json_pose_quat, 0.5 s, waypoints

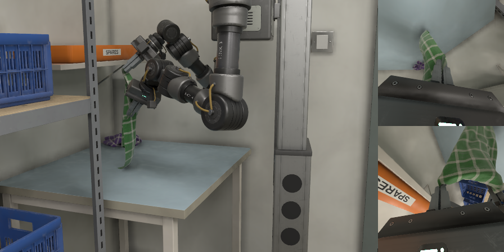R 489 -67 1154, 71 27 -65, -70 29 -65, 2. L 432 62 1010, 61 -34 -71, 77 43 46, 2. Base. Camera -78 1489 1236, 21 -96 -18, -98 -21 -1
{"right": {"position": [0.489, -0.067, 1.154], "rotation": [0.395, -0.581, 0.697, -0.139], "gripper": 0.002}, "left": {"position": [0.432, 0.062, 1.010], "rotation": [0.378, 0.532, 0.757, 0.040], "gripper": 0.002}, "base": [0.000, 0.000, 0.000]}

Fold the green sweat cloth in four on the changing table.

{"right": {"position": [0.500, -0.061, 1.138], "rotation": [0.396, -0.464, 0.789, -0.075]}, "left": {"position": [0.440, 0.105, 1.038], "rotation": [0.329, 0.550, 0.762, 0.089], "gripper": 0.003}}
